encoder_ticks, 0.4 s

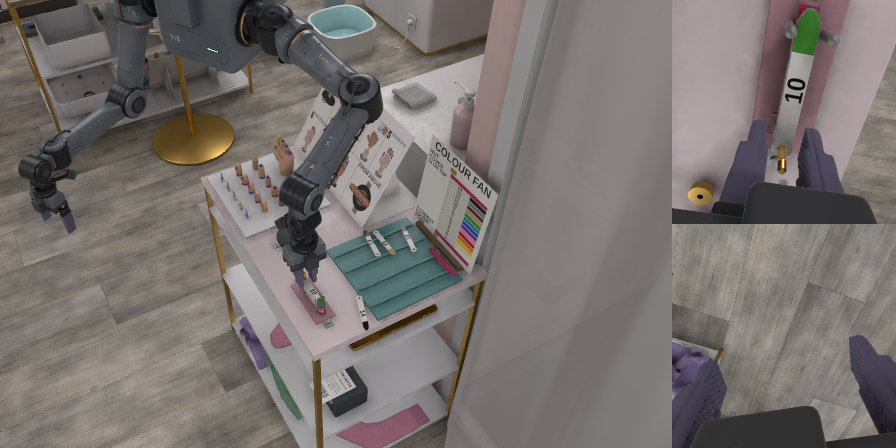R joints 16 1 3 76 -9 -92 5, 526 -261 697, 0 0 -100, 0 -100 0, 94. L joints 76 74 -93 79 -73 -1 156, 431 566 834, 0 1 -100, 87 -50 0, 26. Torso joints 476. Base. Camera 1297 1164 2097, -60 -36 -71, -51 86 0
2232,2055,2087,2913,1948,998,2109,94,2911,2887,985,2952,1221,2035,3821,26,476,0,0,2048

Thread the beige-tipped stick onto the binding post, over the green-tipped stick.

2232,2054,2087,2913,1948,998,2109,94,2932,2905,1002,2974,1183,2033,3825,26,476,0,0,2048
